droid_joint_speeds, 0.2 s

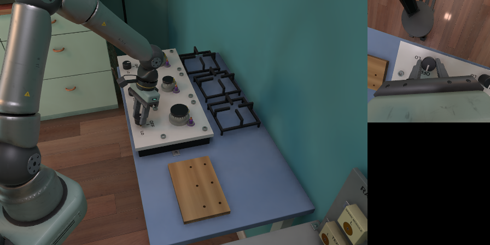R joints -16 35 -33 112 25 58 -8, 445 -58 99, -27 12 -95, 41 91 0, 35. Torso joints 559. Base. Camera -192 -582 854, 63 35 -69, 48 -88 0

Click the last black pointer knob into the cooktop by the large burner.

[0.03, 0.05, 0.04, -0.01, 0.00, -0.05, -0.08, 1.00, 0.000, 0.000, 0.000, 0.00]
